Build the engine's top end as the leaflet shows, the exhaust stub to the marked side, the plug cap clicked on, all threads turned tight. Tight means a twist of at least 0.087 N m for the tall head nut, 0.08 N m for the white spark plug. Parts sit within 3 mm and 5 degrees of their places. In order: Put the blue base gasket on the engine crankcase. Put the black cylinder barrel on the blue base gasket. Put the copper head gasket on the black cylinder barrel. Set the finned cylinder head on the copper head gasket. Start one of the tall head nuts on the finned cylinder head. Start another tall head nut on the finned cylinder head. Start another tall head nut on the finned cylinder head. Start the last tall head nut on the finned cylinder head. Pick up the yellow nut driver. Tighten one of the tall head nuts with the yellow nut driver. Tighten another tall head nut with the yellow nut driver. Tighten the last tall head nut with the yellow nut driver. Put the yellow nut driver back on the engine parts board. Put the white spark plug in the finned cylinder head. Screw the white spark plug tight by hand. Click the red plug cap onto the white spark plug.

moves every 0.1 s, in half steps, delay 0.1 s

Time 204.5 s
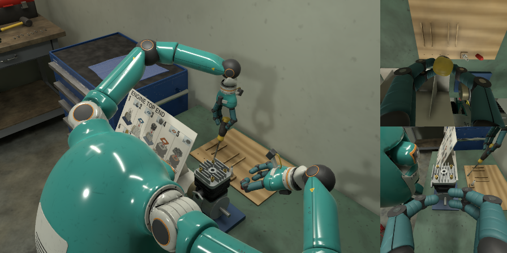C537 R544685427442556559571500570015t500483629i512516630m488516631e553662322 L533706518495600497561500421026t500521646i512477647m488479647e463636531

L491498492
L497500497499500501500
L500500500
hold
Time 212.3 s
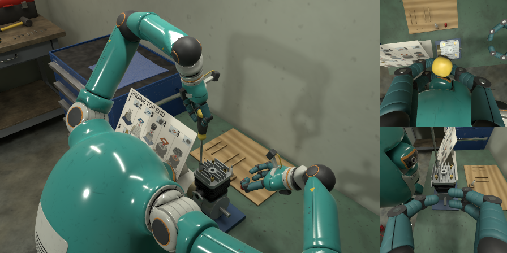C537 R544685427442556559571500570015t500483629i512516630m488516631e553662322 L507652450516598515551505414019t500519645i512477647m488488643e456601503

L500498500
hold
hold
hold
hold
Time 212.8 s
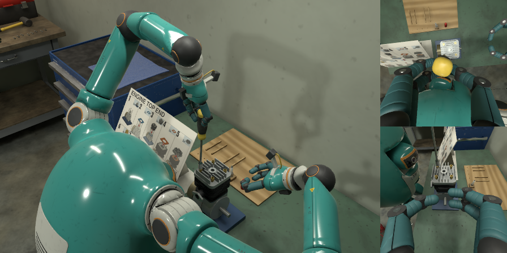C537 R544685427442556559571500570015t500483629i512516630m488516631e553662322 L507652450516598515551505414019t500519645i512477647m488488644e456601503

hold
L500498500
L501496496
L502496494
hold
L501500498
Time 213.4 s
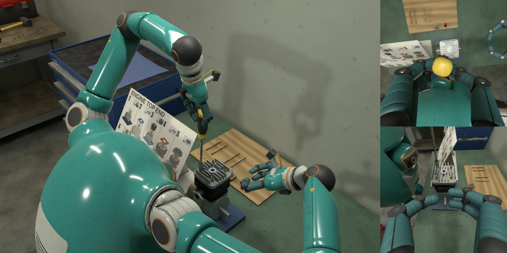C537 R544685427442556559571500570015t500483629i512516630m488516631e553662322 L508651449516598515551505414019t500519645i512477647m488488644e456601502

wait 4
L500502500
hold
L499502502
hold
